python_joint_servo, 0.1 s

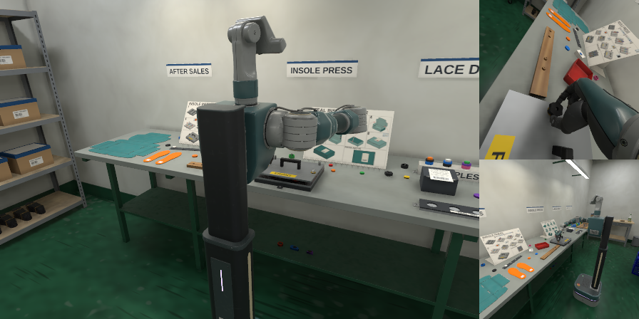R joints 85 20 -100 93 85 -42 -1, 504 137 74, 0 0 -100, 25 97 0, 16, tips 15 25 124, 15 68 125, 6 45 63, -10 43 56, -22 42 51. Torso joints 718. Base. Camera -743 -427 603, 81 47 -35, 48 -87 -4
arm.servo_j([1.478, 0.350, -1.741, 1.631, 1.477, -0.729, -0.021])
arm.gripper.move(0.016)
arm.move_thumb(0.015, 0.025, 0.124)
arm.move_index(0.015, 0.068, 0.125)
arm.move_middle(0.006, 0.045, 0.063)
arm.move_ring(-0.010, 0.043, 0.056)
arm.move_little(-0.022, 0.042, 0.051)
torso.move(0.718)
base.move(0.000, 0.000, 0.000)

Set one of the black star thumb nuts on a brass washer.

arm.servo_j([1.471, 0.349, -1.742, 1.625, 1.475, -0.724, -0.025])
arm.gripper.move(0.001)
arm.move_thumb(0.016, 0.041, 0.120)
arm.move_index(0.017, 0.052, 0.121)
